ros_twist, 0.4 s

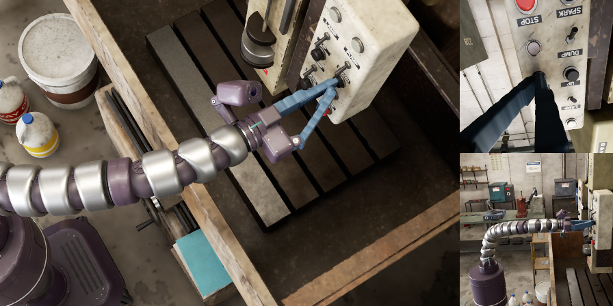R 826 -245 1619, 100 0 0, 0 100 -1, 0. Camera 316 -564 2820, 21 24 -95, 85 -52 5

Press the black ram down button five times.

twist: {linear: {x: -0.009, y: 0.000, z: 0.000}, angular: {x: 0.00, y: 0.00, z: 0.00}}
gripper: {position: 0.000}
